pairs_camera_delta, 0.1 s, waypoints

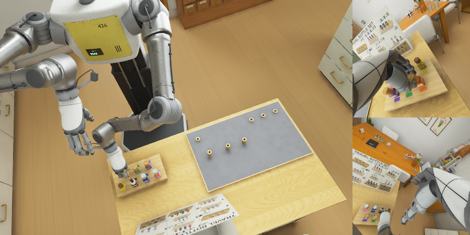R -281 56 833, 13 50 86, 5 86 -50, 104, tips 9 -10 133, 25 112 135, 7 113 135, -11 113 131. L -261 262 1235, 14 50 86, -44 -74 50, 16, tips 16 -33 134, 26 -65 136, 7 -66 135, -11 -47 60. Base. Camera 1253, -13 -50 -86

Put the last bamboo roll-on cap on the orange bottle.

R: position x=+0 y=+0 z=+0 rotation rx=+0.0 ry=+0.0 rz=+0.0 | L: position x=+1 y=+0 z=+1 rotation rx=+7.1 ry=+25.0 rz=+43.7 grip=-14 thumb thumb_x=-1 thumb_y=-17 thumb_z=-5 index index_x=-2 index_y=+8 index_z=-2 middle middle_x=+0 middle_y=+8 middle_z=-3 ring ring_x=+0 ring_y=+0 ring_z=+0 | base forward=+0 left=+0 turn_left=+0.0
